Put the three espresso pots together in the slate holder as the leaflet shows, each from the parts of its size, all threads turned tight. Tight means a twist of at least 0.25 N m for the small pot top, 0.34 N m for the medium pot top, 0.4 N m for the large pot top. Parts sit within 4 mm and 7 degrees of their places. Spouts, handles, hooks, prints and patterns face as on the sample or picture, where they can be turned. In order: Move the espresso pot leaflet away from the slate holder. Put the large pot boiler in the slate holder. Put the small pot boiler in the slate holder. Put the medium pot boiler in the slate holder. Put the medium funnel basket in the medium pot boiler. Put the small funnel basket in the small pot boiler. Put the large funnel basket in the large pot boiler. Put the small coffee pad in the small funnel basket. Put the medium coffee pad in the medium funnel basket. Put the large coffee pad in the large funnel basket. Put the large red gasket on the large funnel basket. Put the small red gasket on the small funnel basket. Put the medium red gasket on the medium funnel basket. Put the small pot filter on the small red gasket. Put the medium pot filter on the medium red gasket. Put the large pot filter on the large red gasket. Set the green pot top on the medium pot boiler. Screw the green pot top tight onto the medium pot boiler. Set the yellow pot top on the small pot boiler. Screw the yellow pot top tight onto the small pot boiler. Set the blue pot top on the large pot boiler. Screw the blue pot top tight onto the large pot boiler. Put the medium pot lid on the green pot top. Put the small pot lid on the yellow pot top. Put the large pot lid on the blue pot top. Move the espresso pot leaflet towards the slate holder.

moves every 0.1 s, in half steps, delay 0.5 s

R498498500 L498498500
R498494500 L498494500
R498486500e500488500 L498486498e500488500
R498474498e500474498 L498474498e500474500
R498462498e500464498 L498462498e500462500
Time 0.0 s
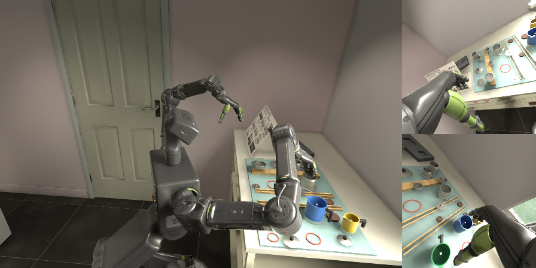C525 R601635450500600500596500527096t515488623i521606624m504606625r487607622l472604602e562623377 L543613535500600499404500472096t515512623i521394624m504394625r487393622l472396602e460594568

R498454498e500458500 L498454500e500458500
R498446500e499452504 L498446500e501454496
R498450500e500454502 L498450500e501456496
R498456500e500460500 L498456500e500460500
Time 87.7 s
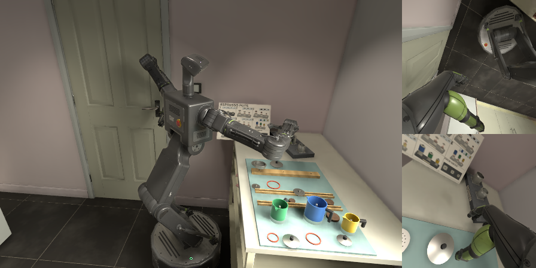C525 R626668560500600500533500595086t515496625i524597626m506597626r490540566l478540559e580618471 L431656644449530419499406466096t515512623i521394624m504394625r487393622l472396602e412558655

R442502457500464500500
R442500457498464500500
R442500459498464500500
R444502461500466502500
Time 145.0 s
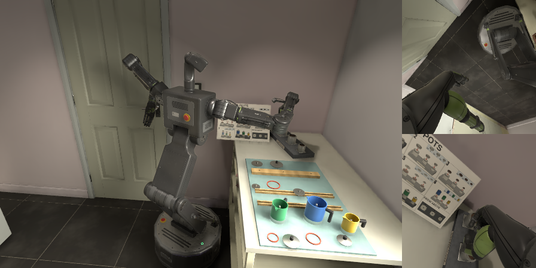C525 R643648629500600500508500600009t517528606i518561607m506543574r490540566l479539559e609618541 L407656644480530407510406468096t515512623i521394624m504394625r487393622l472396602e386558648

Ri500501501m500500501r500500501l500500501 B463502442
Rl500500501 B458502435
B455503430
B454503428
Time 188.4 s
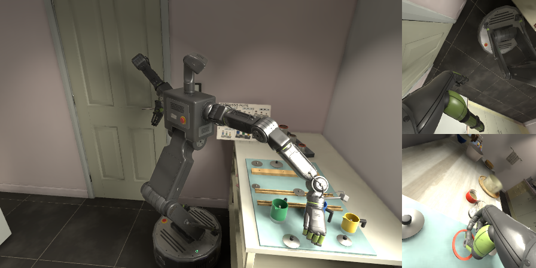C525 R615688412500600500475500403000t518538607i519552608m506544566r490541559l479541553e570598475 L419656646462530412504406466096t515512623i521394624m504394625r487393622l472396602e400558655

hold
R501480508
R501460514500498500500
R504434520500496500500
R507418530500492500500
R512424545500486500500
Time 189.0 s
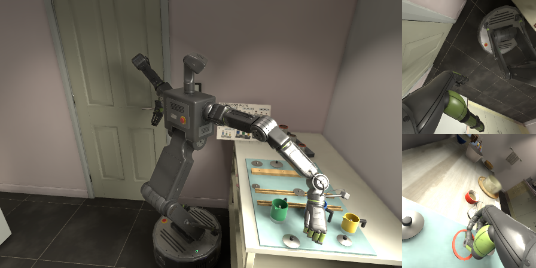C525 R615687412500600500475500403000t518538607i519552608m506545565r490541558l479542552e569597474 L420656646462530412504406466096t515512623i521394624m504394625r487393622l472396602e400558655

R518442563500482500500
R522468582500478500500
R527488596502474500500
R527498602502472500500
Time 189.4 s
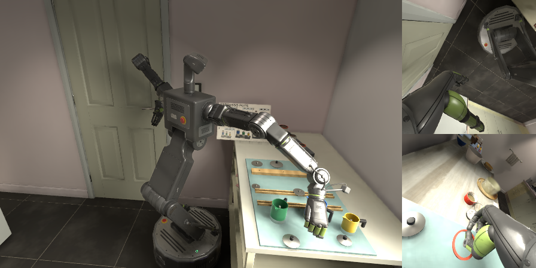C525 R616676415500600500477500403000t518538607i519552608m506545565r490541558l479542552e563587473 L420656646462530412504406466096t515512623i521394624m504394625r487393622l472396602e400558655

R527498602500472500500
R525498602500472500500
R525498602502472500500
R527498602502472498500
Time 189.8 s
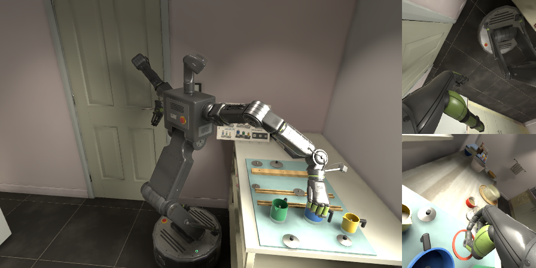C525 R620666430500600500492500400000t518538607i519552608m506545565r490541558l479542552e559578474 L419656646462530412504406466096t515512623i521394624m504394625r487393622l472396602e400558655

R527500602500472500500
R527500602500472500500
R530502604502472500500
R527502602502472500500
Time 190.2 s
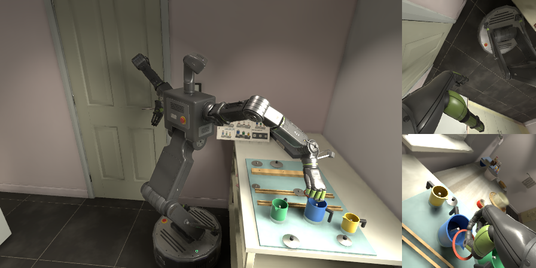C525 R626666452500600500513500401000t518538607i519552608m506545565r490541558l479542552e559575476 L419656646462530412504406466096t515512623i521394624m504394625r487393622l472396602e400557655

R527500602500472500500
R527500602500472500500
R527502602500472500500
R527500602500472500500
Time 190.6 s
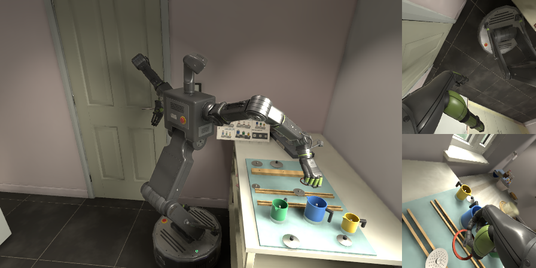C525 R632666474500600500534500406000t518538607i519552608m506545565r490541558l479542552e564577477 L419656646462530412504406466096t515512623i521394624m504394625r487393622l472396602e400557655

R527500602502472500500
R527500600502472500500
R527500600500472498500
R527502600500472498500
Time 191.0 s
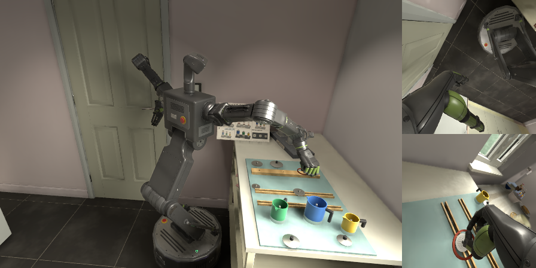C525 R638667496500600500554500416000t518538607i519552608m506545565r490541558l479542552e571583479 L419656647462530412504406466096t515512623i521394624m504394625r487393622l472396602e400557655

R527502600500472500500
R527500602500472500500
R527500602502472498500
R527500600502472498500
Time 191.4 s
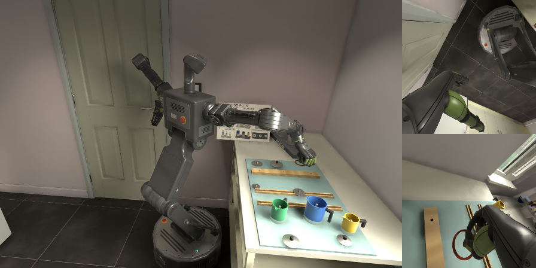C525 R645667519500600500570500429000t518538607i519552608m506545565r490541558l479542552e580596483 L420656647462530412504406466096t515512623i521394624m504394625r487393622l472396602e400557655

R527500600500472500500e536564565
R527500602500472500500
R527500600500472498500
R527502600500472498500
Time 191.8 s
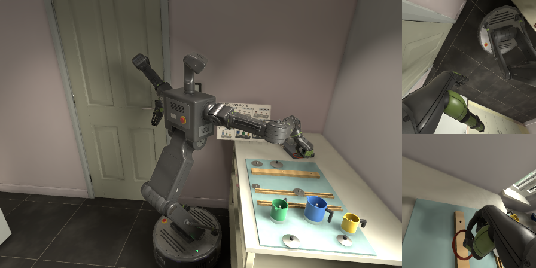C525 R651668541500600500584500446000t518538607i519552608m506545565r490541558l479542552e589614492 L420656647462530412504406466096t515512623i521394624m504394625r487393622l472396602e400557655

R527500600502472498500
R525500600502472498500
R525500598500472498500
R525500598500472498500
